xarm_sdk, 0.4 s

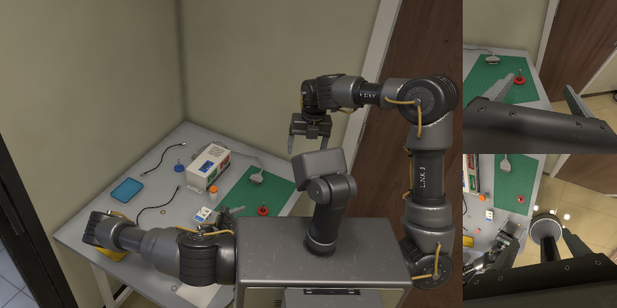R 458 -41 389, -1 1 -100, -5 -100 -1, 86. L 420 108 106, 60 -76 -23, -78 -62 0, 99. Base. Camera -477 209 1200, 75 -2 -66, -1 -100 2
right.set_servo_cartesian([458.4, -41.5, 389.4, -179.5, 0.6, -2.7])
right.set_gripper_position(665)
left.set_servo_cartesian([420.3, 107.6, 105.7, -179.1, -76.6, -52.5])
left.set_gripper_position(765)
base.move(0.0, 0.0, 0.0)

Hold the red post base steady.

right.set_servo_cartesian([486.5, -13.0, 320.8, -177.4, 3.8, -16.7])
right.set_gripper_position(580)
left.set_servo_cartesian([440.3, 108.5, 100.1, -179.7, -76.6, -52.0])
left.set_gripper_position(570)
